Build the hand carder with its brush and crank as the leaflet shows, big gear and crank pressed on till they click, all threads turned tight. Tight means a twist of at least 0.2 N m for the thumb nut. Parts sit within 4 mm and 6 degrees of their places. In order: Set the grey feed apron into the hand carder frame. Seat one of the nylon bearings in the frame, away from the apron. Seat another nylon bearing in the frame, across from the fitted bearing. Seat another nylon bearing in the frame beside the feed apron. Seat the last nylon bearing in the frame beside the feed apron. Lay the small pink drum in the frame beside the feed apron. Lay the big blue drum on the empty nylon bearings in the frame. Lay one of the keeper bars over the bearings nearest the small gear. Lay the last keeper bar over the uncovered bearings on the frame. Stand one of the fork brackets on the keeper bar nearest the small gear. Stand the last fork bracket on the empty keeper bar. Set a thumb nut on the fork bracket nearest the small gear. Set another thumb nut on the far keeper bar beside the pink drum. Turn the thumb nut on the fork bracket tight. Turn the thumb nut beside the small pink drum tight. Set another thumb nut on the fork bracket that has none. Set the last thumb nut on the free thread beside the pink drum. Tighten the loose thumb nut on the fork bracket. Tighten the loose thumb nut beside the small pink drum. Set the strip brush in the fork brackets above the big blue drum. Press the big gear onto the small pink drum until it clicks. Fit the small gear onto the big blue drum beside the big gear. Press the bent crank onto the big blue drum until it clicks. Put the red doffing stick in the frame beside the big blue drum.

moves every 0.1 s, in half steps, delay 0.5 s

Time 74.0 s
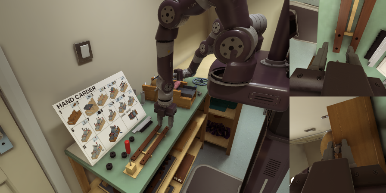C529 R526618525412500453504600494034e594564514 L513633410501600500415500553045e521507406

hold
hold
hold
R501500498
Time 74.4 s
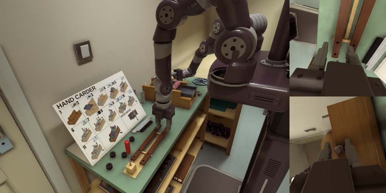C529 R526618525412499453503600493035e594564514 L512634407500600500415500553045e519507402

R502502501
hold
R501498498
hold
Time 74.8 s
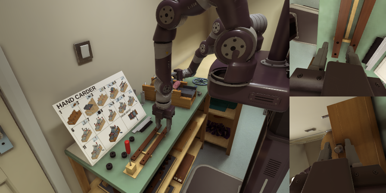C529 R526618525412499453503600493035e594564514 L512634407500600500415500553045e519507402

hold
R524500510 L487500478
R548498521 L472500457
R557484525 L458500436
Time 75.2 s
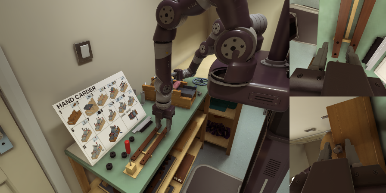C529 R526619525412499453503600493035e594565514 L512634407500600500415500553045e519507402

R553464523 L448498419
R533428515 L441500410
R510396502500498500511 L440500407
R495384481 L441500410
R488392459505492498500 L448500419
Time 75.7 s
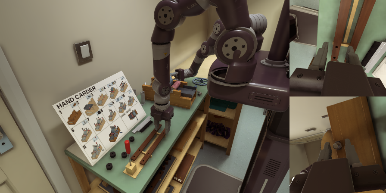C529 R531619528412499453503600492035e597565515 L509634403500600500415500553045e517507399

R484424431522472494500e473398476 L460500437e471500469
R480458408537452487500 L475500456
R475486394543444483500 L485500473
R473502384544442481500 Le472498493
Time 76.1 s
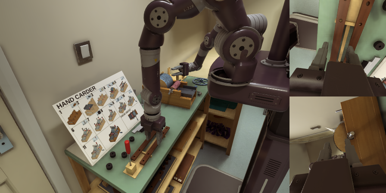C529 R538605532412500453504600492045e601550520 L497634386500600501415500553045e506507383

R474508380544444481500 Le474494500
R474508380546444482500 Le480496501
R475508383546444482500 Le483496500
R474506386545444483500 Le483496500
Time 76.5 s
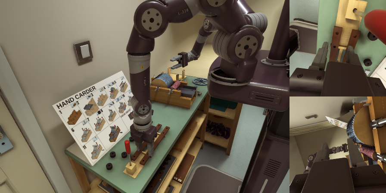C529 R535589518421512440509599509046e595527515 L488634373500600501415500553045e500508372

R472506390545444490500 Le483498500
R470504391543446500500 Le483498500
R468504391542446512500 Le483498500
R465502392541446522500 Le483498500
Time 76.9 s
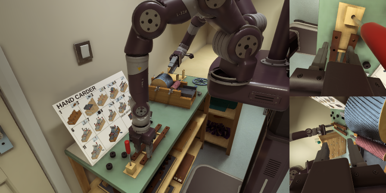C529 R529591493453544423511589544046e582512503 L488634372500600500415500553045e499508372

R465502394539446526500 Le483498500
R463502393540446529500 Le483498500
R460500394540446529500 Le483498500
R459500396538446528500 Le483498500
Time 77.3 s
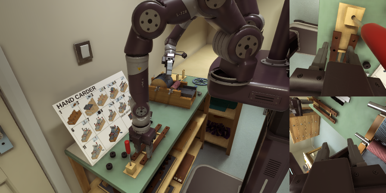C529 R523593469487571431493569572046e571501484 L488634371500600500415500553045e499508372

R461510403538446528500 Le483498500
R465524413537448527500 Le485498500
R473546431527464519500 Le486498499
R480566451513482511500 Le486498499
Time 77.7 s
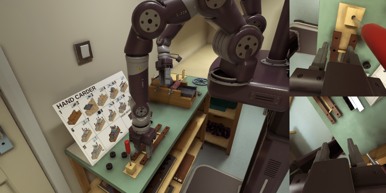C529 R516594446496588453452540578046e567496464 L488634371500600500415500553045e499508372

R491582473 Le484498498
R498590488 Le484498498
R503594497 Le484498498
R504590500 Le484498498
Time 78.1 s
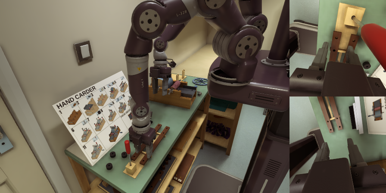C529 R508597426492597477420507559046e565496447 L488634371500600501415500553045e499508372

R504576500 Le484498498
R503556499 Le484498498
R503530499 Le484498498
Le484498498
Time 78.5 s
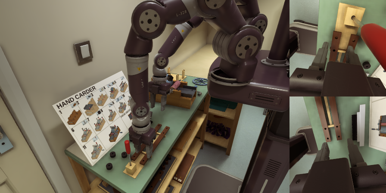C529 R505614419490598482415501553046e559509441 L488634371500600501415500553045e499508372

Le484498498
Le484498498
Le484498498
Le484498498
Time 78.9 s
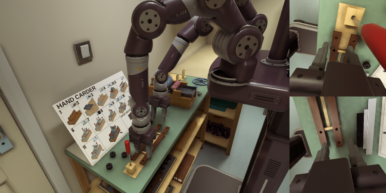C529 R505631419490598482415501553046e555522440 L488634371500600501415500553045e499508372

R501498503 L503496503
Le484496502
R504498501 Le483498500
Le486498499
L502498501e486498499
Le487498499
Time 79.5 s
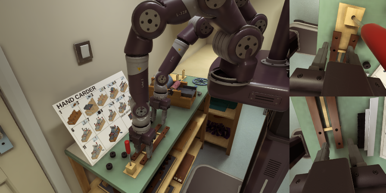C529 R505632419489598482415500553046e555523440 L488634371500600501415500553045e499508372

hold
hold
R502516505502500501486
R503532508
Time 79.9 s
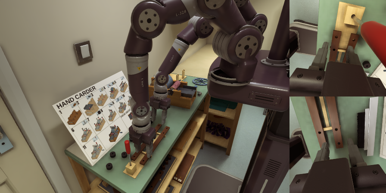C529 R506632419489598482415500553046e555523440 L488634372500600501415500553045e499507372

R504538506
R504534501
R504520501
R504506500500500500469
hold
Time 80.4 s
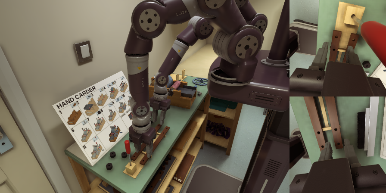C529 R506635419489598483415500553032e555524440 L488634372500600501415500553045e499507372

hold
R504498501
hold
hold
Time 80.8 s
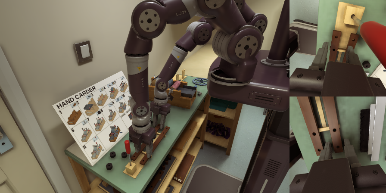C529 R506641420489598483415500553020e554530440 L488634372500600501415500553045e499507372

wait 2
R502494501 L502494501
R502472501 L502470501
R503446499 L503442499
R503416499 L504412500
R502396501 L504392501
R504386501 L505382504
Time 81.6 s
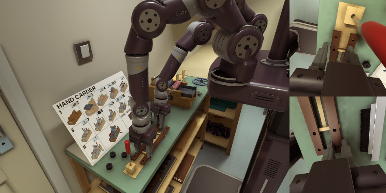C529 R506641420489598483415500553020e554530440 L488634372500600501415500553045e499507372

R503384503 L506384511
R510388517500502500500 L514408540
R523398535500510500500 L524440574
R540426563498530499500 L538470601
